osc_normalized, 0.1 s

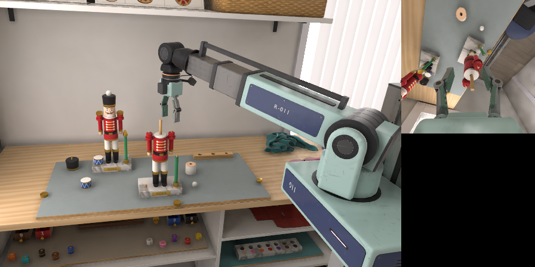R 420 -509 303, 0 0 -100, -46 89 0, 60. Base. Camera 585 594 705, -23 -89 -38, -97 23 6

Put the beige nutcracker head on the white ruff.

[-0.071, -0.057, -0.091, -0.001, -0.009, 0.160, -0.25, 0.000, 0.000, 0.000]
